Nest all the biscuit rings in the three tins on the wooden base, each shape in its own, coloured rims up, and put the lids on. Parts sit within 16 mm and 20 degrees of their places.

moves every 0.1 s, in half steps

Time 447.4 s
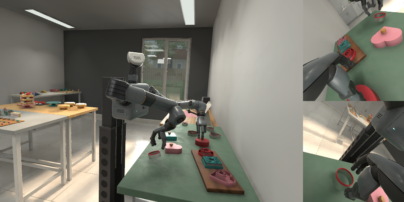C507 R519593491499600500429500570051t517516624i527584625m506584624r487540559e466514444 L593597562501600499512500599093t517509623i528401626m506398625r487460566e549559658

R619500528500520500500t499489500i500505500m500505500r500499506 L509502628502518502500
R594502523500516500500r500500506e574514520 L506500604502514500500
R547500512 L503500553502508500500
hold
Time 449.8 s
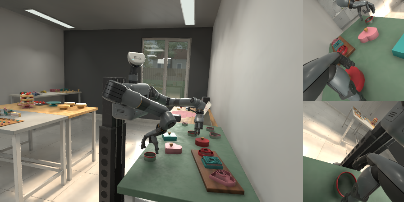C507 R504602497499600500422499563085t516496624i528598625m506598624r487540566e460515444 L594597582500600500522500598093t517509623i528402626m506398625r487460566e542553669

R500506500
R502516498
R502524498
R502530498
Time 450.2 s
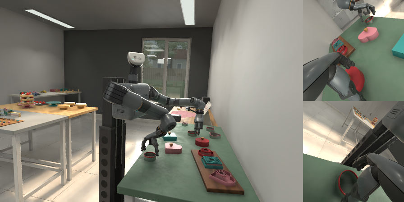C507 R504606496499600500422499563085t516496624i528598625m506598624r487540566e461517443 L594597582500600500522500598093t517509623i528402626m506398625r487460566e542553669

R500528500
R500520500
R500510502
R500504502
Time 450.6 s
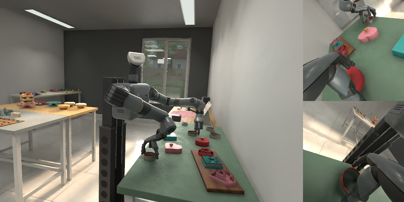C507 R504610497499600500422499563085t516496624i528598625m506598624r487540566e462520443 L594597582500600500522500598093t517509623i528402626m506398625r487460566e542553669

hold
hold
Rt500503500i500497500m500496500 L501500522500504500500
Rt500504500i499492500m500495500 L502500549500512500500
Rt500504500i499491500m500495500 L504500575500528500500
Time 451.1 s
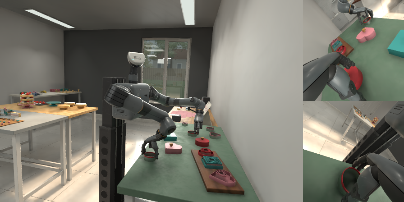C507 R504610496499600500422499563079t516498624i528594625m506595624r487540566e462520443 L594597587500600500526500597093t517509623i528402626m506398625r487460566e540552671

Rt500504500i500497500m500495501 L506500594502546500500
R500500500t500504500i500498500m500495501 L505500600502554500500
Rt500504500m500497500 L507500602502556500500
Ri500499500 L505506601502556500500
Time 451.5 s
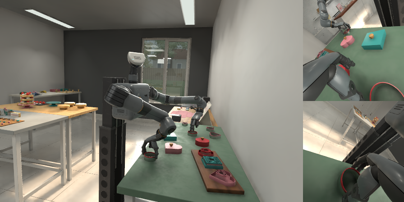C507 R504610497499600500422499563071t517502624i527590625m506590625r487540566e462520443 L595597608501600500559500580093t517509623i528402626m506398625r487460566e539548673

R500496500t501511500i500496500m500495499r500500498 L506514596502554500500
R500480500t501519500i499492500m500491499r500500497 L503528569502540502500
R502460500t501520500i499491500m500490499 L501536536502522502500
R518436500500506500500i499490500m500489499r500500497 L500524514
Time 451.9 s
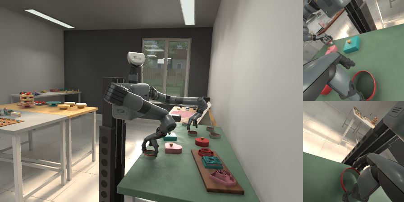C507 R504606497499600500422499563068t517505624i527589625m506589625r487540564e461518443 L596603623500600499580501560093t517509623i528402626m506398625r487460566e540549672

R538422503500510500500t501515500i499491500m500490499r500500497e503466504 L499508504
R571438509500514500500t501513500i499492500m500491499e541480507
R601466513500518500500i500493500m500492499r500500497e569502509
R617490515500520500500t501512500e583518513
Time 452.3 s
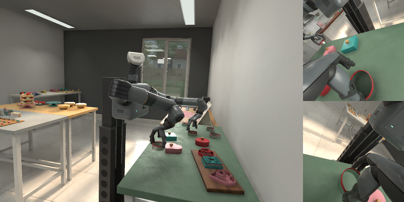C507 R518593498499600500429500571067t517504624i527588625m506589624r487540560e468514445 L595603623500600500581500559093t517509623i528402626m506398625r487460566e540549672

R621500516500520500500i500494500m500493500r500501497e586522519
R619502518500520500500t500511500e587518528
R617500517500520500500i500495500m500494500
R617500515498520498500t500510500r500501499
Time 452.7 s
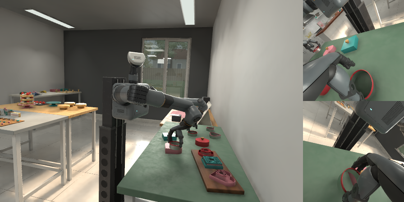C507 R545593502498600500441499581068t516504624i527588625m506589625r487541558e488519451 L596604623500600500581500559093t517509623i528402626m506398625r487460566e540549672

R617502515498520498500t501509500i500496500
R619502516498522498500m500495499r500501499e578520553
R621502516498522498500t501509500i500497500r500501499e580518563
R619502516498520498500t501508500e577520573 L500500500
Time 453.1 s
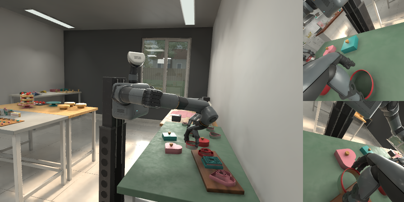C507 R571593506498600500454499589068t516504624i527588625m506588624r486542556e505523463 L596604623500600500580500559093t517509623i528402626m506398625r487460566e540549672

R613502515498518498500t501507500m500496500e574520584
R589506512498514498500t500506500i500498500m500497500r500500501e560520581
R564508506499508496500t500506500e545516569
R532506502t500505500r500499502
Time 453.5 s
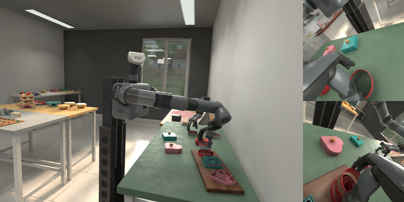C507 R590594509498600500464499593069t517503623i527588625m506589625r486543557e519528481 L596604623500600500580500559093t517509623i528402626m506398625r487460566e540549672

Rt500504500i500498500m500497500r500499502
R500500498i500499500m500498500r500499503
Rt500503501r500499503
R500500498500500500500
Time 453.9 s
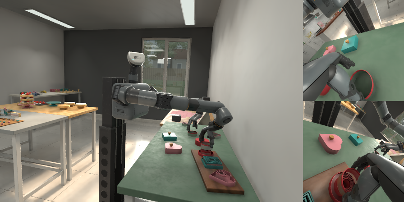C507 R591594509500600500464500593070t516503623i527589625m506589625r487541560e519528482 L596603623500600500580500559093t517509623i528402626m506398625r487460566e540549672

R500500500r500500502
Rt501507500i500498500m500497500
R496504503t501512500i500495500m500494499r500500499 L504502503500502500500
R496510503500500498500t501516499i500493500m500492499r500500497 L507506505
